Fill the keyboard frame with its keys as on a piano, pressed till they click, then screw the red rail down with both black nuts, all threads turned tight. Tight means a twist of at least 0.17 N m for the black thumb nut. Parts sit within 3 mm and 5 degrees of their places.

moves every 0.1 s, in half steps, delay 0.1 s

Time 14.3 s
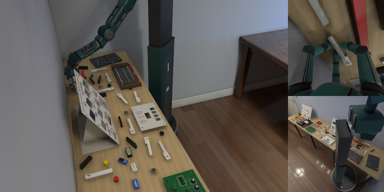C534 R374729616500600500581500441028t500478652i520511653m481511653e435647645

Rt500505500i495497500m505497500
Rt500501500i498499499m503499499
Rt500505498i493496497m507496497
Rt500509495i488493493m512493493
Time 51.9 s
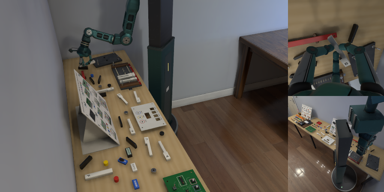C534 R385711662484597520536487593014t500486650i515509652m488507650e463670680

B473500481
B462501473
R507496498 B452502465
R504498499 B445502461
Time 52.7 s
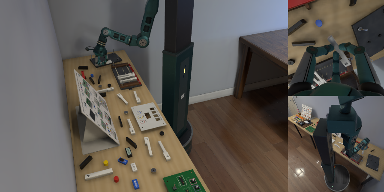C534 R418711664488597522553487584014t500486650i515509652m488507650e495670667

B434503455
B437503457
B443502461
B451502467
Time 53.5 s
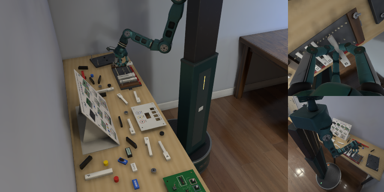C534 R454711657492597525569487571014t500486650i515509652m488507650e532670643

hold
hold
hold
hold
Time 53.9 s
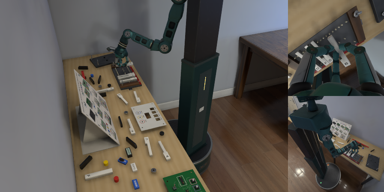C534 R454711657493597524569487571014t500486650i515509652m488507650e533670642

hold
R498512493
R493526488500498500500
R492534485
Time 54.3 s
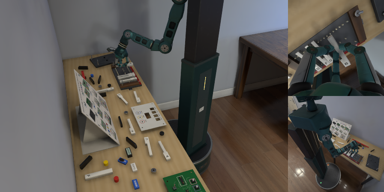C534 R454713656493597524569487571014t500486650i515509652m488507650e533670642

R493534488500498500500
R496530491
R499522496
R500512500
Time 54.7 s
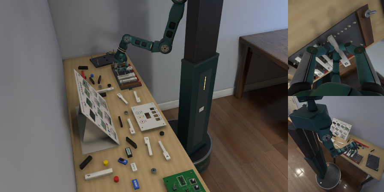C534 R452719653493597524568487572014t500486650i515509652m488507650e533670641

hold
R500500500
hold
hold
R499502502485500494500
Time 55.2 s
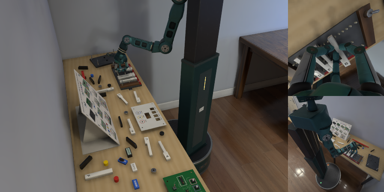C534 R452721654492597524568487572014t500486650i515509652m488507650e534671641

R499504504473502486500
R498504506478502490500
R499508504489500495500
R500510500
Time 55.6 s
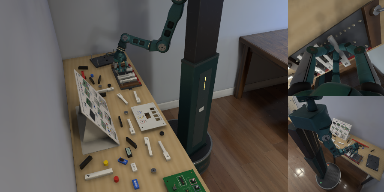C534 R452721654498599512568493573014t500486650i515509652m488507650e529669644

R501510498
R502510499
R502510501
R499510502
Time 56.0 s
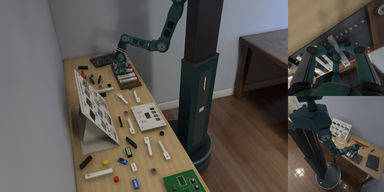C534 R453723654499599510568493573014t500486650i515509652m488507650e529669644

R500512500
hold
hold
R500500500
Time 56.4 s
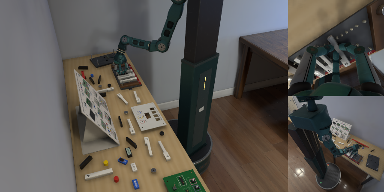C534 R452725654499599510568493573013t500486650i515509652m488507650e529669644

hold
Rt500506497
Rt500502499i491495496m505497498
Rt500495501i499499499m497502501
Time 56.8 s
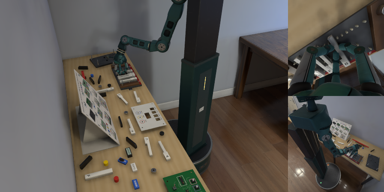C534 R452726654499599510568493573013t500486650i515509652m488507650e529669644

Rt500491502i504502501m492505502
Rt500491502i505503501m491505502
R501496498t500492502i505503501m492505502
R501492498t500492502i503502500
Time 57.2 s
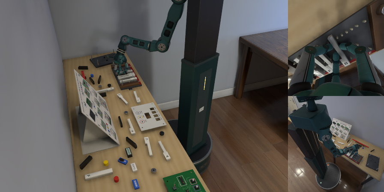C534 R453725654499599510568493573022t500482651i518510652m484509651e529669644

Rt500493502i501500500m495503502
Rt500494502m496502501
hold
hold
R498488499t500494502
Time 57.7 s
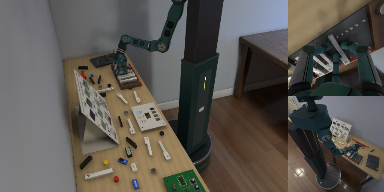C534 R453724654499599510568493573031t500477652i521512653m479512652e529669644

R499478502
R505480514t500499501m501500500
R512490524501500502500t500503499m502499500
R513496527503498505500t500505499
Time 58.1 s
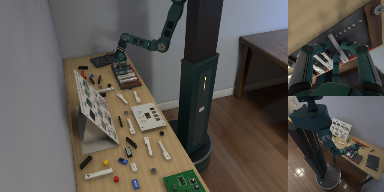C534 R453721655499599510568493573036t500472654i521512653m477513653e529669644

R510500524m502499500
R505506514
R501512504500500500500
R500514500
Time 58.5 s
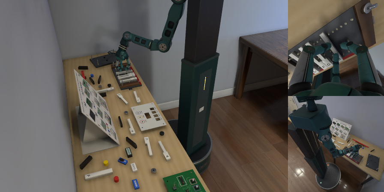C534 R455721659496599511567494574031t500476653i521512653m479512653e531670645

R500514500
R502518501
R502522501t500499500
R501522498
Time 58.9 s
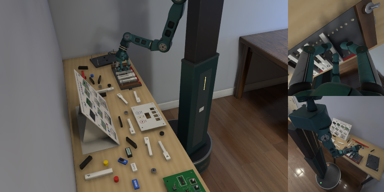C534 R455722659496599511567495574030t500477653i521512653m480512652e531670645

hold
hold
R497494495
R491470487501500498500t500498501
